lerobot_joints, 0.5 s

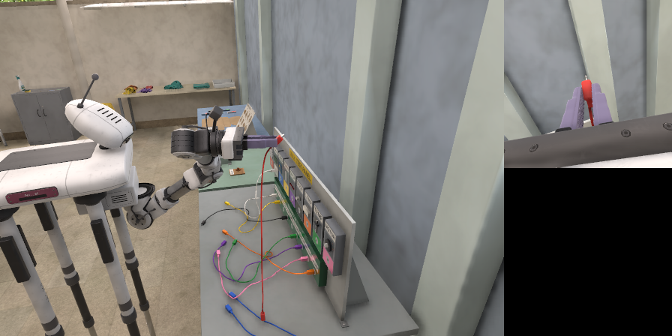R joints 19 121 59 77 153 93 -57, 630 -484 619, 94 -34 0, -34 -94 0, 13. Torso joints 566. Base. Camera 375 -1157 879, 26 87 -42, 95 -30 -4
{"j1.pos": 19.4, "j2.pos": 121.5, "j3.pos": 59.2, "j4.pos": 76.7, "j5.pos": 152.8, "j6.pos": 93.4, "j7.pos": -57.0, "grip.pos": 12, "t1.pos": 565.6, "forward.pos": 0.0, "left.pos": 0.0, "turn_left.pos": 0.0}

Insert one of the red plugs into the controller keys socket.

{"j1.pos": 9.5, "j2.pos": 115.7, "j3.pos": 57.7, "j4.pos": 91.0, "j5.pos": 152.2, "j6.pos": 108.7, "j7.pos": -62.3, "grip.pos": 0, "t1.pos": 564.3, "forward.pos": 0.0, "left.pos": 0.0, "turn_left.pos": 0.0}
